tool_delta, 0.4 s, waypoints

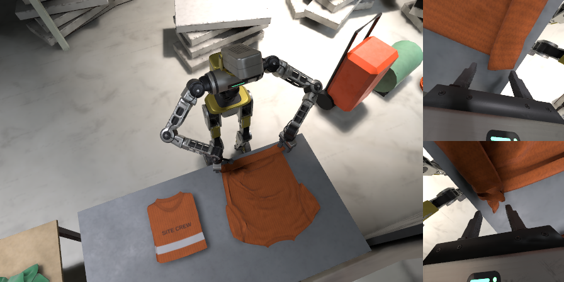R -24 1591 629, -1 100 1, 0 1 -100, 52. L 407 1591 765, 0 100 1, -51 -1 86, 72. Base. Camera 2430, -3 89 45, 100 4 0

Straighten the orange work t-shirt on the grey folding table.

R501501531500500500500 L501500530501500499500 B500500500
